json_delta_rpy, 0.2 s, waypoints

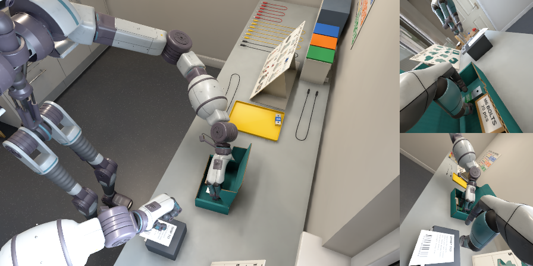R 646 -172 946, 21 7 -98, 33 93 14, 19, tips 21 30 153, 23 86 155, 8 54 93. L 747 49 810, 23 -19 -95, -9 97 -21, 20, tips 21 -29 153, 23 -86 154, 9 -55 92. Base. Camera 890 -460 1878, -24 56 -79, 92 38 -1

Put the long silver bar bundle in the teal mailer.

{"right": {"position": {"x": 0.4, "y": 0.3, "z": -0.4}, "rotation": {"roll": -0.2, "pitch": -0.1, "yaw": 0.2}, "grip": 0.17, "thumb": {"thumb_x": 0.1, "thumb_y": -0.3, "thumb_z": 0.1}, "index": {"index_x": -0.2, "index_y": 0.0, "index_z": -0.2}, "middle": {"middle_x": -0.1, "middle_y": -0.1, "middle_z": -0.1}}, "left": {"position": {"x": -6.5, "y": 2.8, "z": 29.0}, "rotation": {"roll": 0.3, "pitch": 0.0, "yaw": 0.0}, "grip": 0.22, "thumb": {"thumb_x": 1.0, "thumb_y": 6.3, "thumb_z": 1.0}, "index": {"index_x": 0.0, "index_y": -0.6, "index_z": -0.1}, "middle": {"middle_x": 0.0, "middle_y": -0.1, "middle_z": 0.4}}, "base": {"forward": 0.1, "left": 0.0, "turn_left": 0.0}}
